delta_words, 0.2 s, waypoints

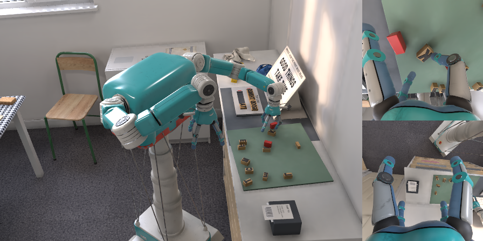R 27 850 1085, 0 100 0, 63 0 78, 126, tips 0 -73 123, 72 0 123, 0 72 123, -72 0 123. L 389 1223 1617, -9 99 -10, 79 1 -61, 49, tips 0 31 123, 96 0 109, 0 -31 123, -96 0 109. Base. Camera 1288, -4 58 81, 100 8 0

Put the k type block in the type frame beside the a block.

R right 0 L right 3 down 4 near 4 cw 1 open 1t500500500i500500501m500500500r500500501 B500500500
